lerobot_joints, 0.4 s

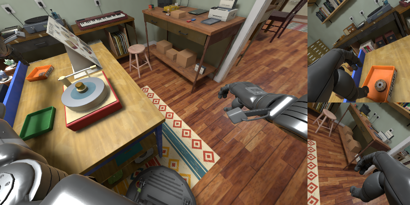R joints 71 46 -48 138 41 -90 52, 463 -131 61, 30 7 -95, 90 32 30, 36, tips 15 21 124, 24 72 125, 6 73 125, -10 40 66, -21 39 60. L joints 92 83 -58 45 42 -51 39, 406 903 130, 19 37 -91, -29 -87 -41, 48, tips 15 -15 124, 24 -78 125, 6 -79 125, -10 -40 66, -21 -40 59. Torso joints 162. Base. Camera 157 22 386, 55 26 -79, 34 -94 -7
{"right_j1.pos": 70.9, "right_j2.pos": 46.3, "right_j3.pos": -48.1, "right_j4.pos": 138.3, "right_j5.pos": 41.4, "right_j6.pos": -89.5, "right_j7.pos": 52.1, "right_grip.pos": 38, "right_thumb_x.pos": 14.6, "right_thumb_y.pos": 21.4, "right_thumb_z.pos": 124.0, "right_index_x.pos": 23.9, "right_index_y.pos": 72.2, "right_index_z.pos": 125.3, "right_middle_x.pos": 6.1, "right_middle_y.pos": 72.7, "right_middle_z.pos": 125.0, "right_ring_x.pos": -9.9, "right_ring_y.pos": 40.3, "right_ring_z.pos": 66.2, "right_little_x.pos": -21.4, "right_little_y.pos": 38.9, "right_little_z.pos": 59.7, "left_j1.pos": 91.6, "left_j2.pos": 83.4, "left_j3.pos": -57.8, "left_j4.pos": 45.2, "left_j5.pos": 41.7, "left_j6.pos": -51.5, "left_j7.pos": 38.6, "left_grip.pos": 50, "left_thumb_x.pos": 15.4, "left_thumb_y.pos": -15.1, "left_thumb_z.pos": 124.0, "left_index_x.pos": 24.2, "left_index_y.pos": -78.3, "left_index_z.pos": 125.5, "left_middle_x.pos": 6.4, "left_middle_y.pos": -78.5, "left_middle_z.pos": 125.3, "left_ring_x.pos": -10.2, "left_ring_y.pos": -40.0, "left_ring_z.pos": 65.8, "left_little_x.pos": -21.4, "left_little_y.pos": -39.6, "left_little_z.pos": 59.2, "t1.pos": 162.1, "forward.pos": 0.0, "left.pos": 0.0, "turn_left.pos": 0.0}

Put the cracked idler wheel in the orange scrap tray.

{"done": true}
